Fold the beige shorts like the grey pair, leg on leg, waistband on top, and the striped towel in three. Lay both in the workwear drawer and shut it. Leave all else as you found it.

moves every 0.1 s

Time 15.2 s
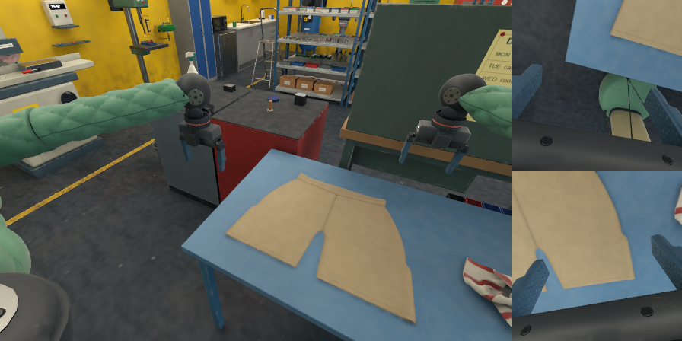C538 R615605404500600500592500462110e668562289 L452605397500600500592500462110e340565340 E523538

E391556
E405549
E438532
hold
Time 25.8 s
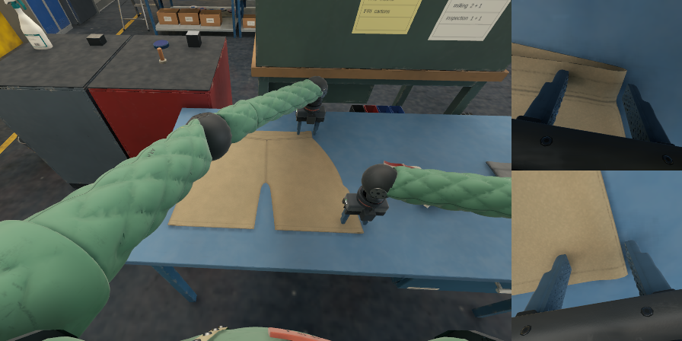C550 R578678345500600500600500496059e682581286 L553678452500600500600500496059e469599359 E500550

R499501499 L499501498
R499501499 L499501498
R499501499 L498500498
R499501499 L498500498
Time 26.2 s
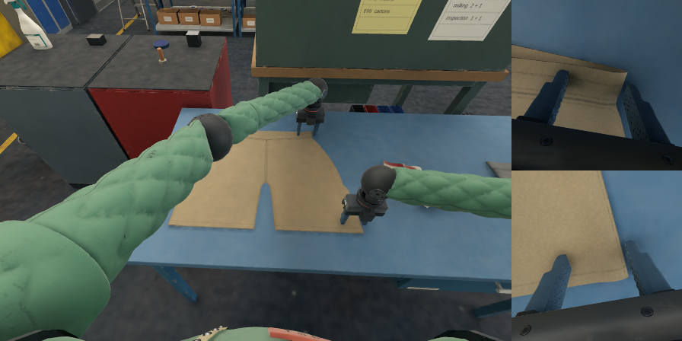C550 R578679345500600500600500496059e682582286 L554679451500600500600500496059e469599358 E500550

R499501499 L498500498
hold
R499499499
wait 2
R499499499 L499499498
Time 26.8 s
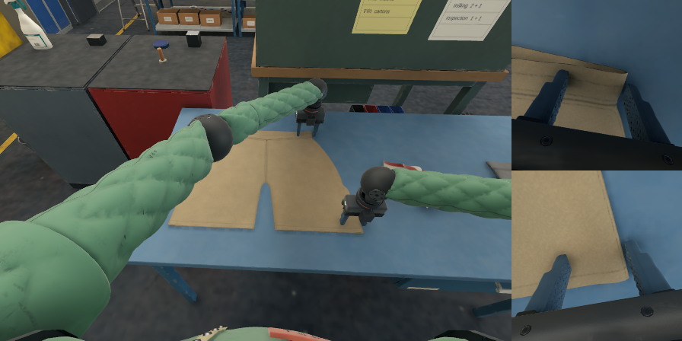C550 R578679345500600500600500496059e682582287 L553680452500600500600500496059e469599358 E500550

R499500499 L499500498
R499501499
R499501499 L498500498
R499502499
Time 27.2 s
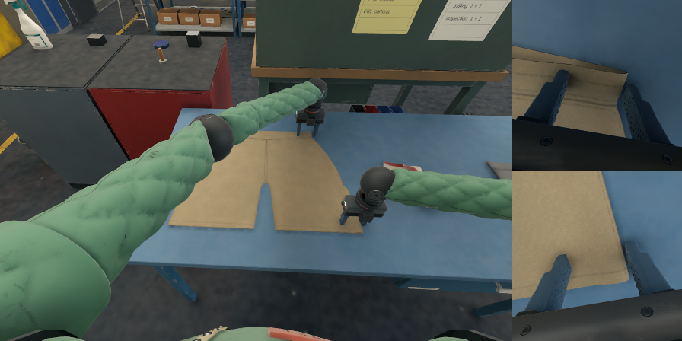C550 R578680345500600500600500496059e681583287 L553680452500600500600500496059e470599358 E500550

hold
R499501499
L499501498
hold
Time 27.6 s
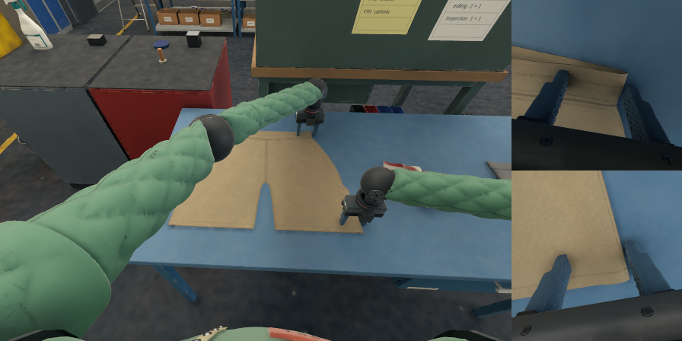C550 R578680345499600500600501496059e682583287 L553680452500600500600500496059e470599358 E500550

hold
R499500499 L499500498
hold
R498501499500500499493 L497500498500500499493
R497501499 L496500498
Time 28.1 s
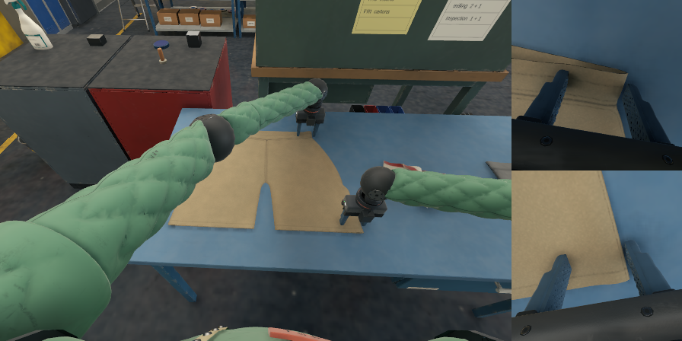C550 R578680345499600500600501496059e681583287 L553680452500600500600500496059e470599358 E500550

R495501499500500499490 L495500498500500499484
R494501499500500499490 L495500498
R495501499500500499490 L495501498500500499490
R496501499500500499490 L494501499500500499490
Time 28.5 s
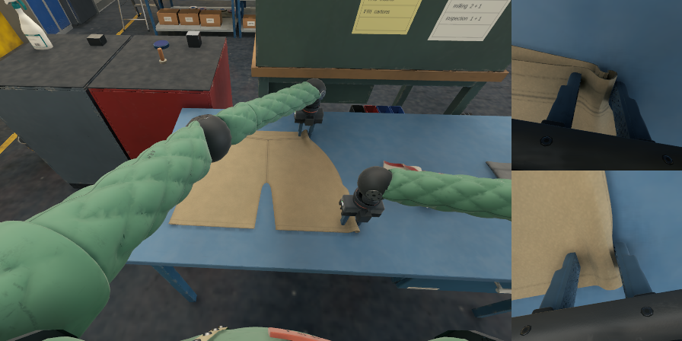C550 R576680345500600500600500496038e681584289 L552680452500600500600500496033e468600359 E500550

R496501499500500499490 L494500498500500499490
R495501499500500500490 L494500498500500500490
R495501499500500500490 L495501498500500500491
R495501498 L495501499
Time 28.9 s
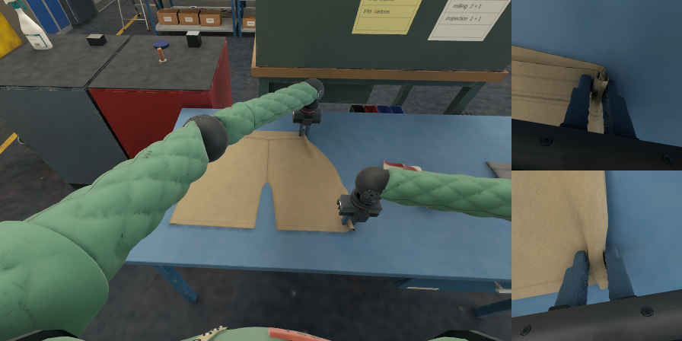C550 R575680346499600500600501496019e680584290 L550680452500600500600500496014e466600359 E500550

R495501498500500499491 L494500499500500499494
R494501499 L493500499
R494501499500499500494 L493501499
R494501499500499500494 L494501498
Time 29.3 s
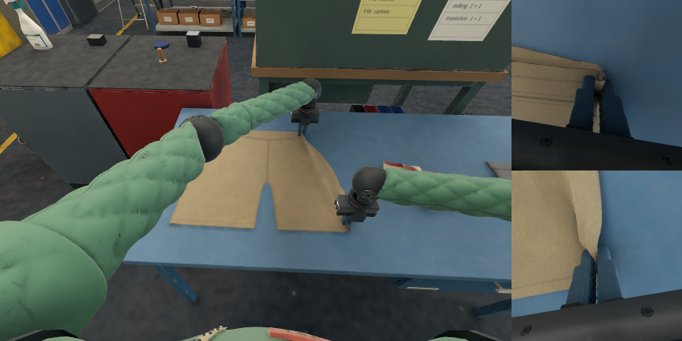C550 R573680346500600500600500496004e679585291 L548680452500600500600500496008e464601359 E500550

L495501498
hold
hold
hold
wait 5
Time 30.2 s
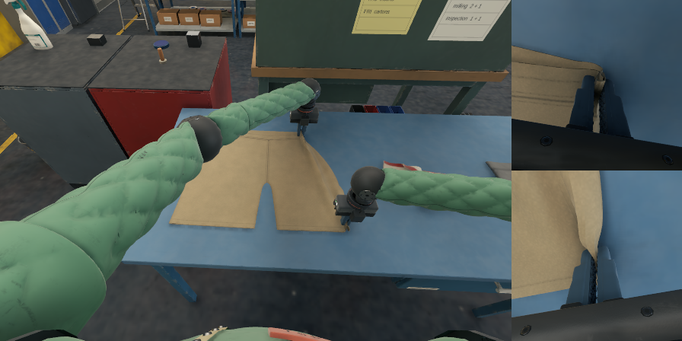C550 R572680346500600500600500497004e679586292 L548680452501600500600499496008e462601359 E500550

Le515493499
Le514489501
L498500499
R498496498500501499500 L497498499
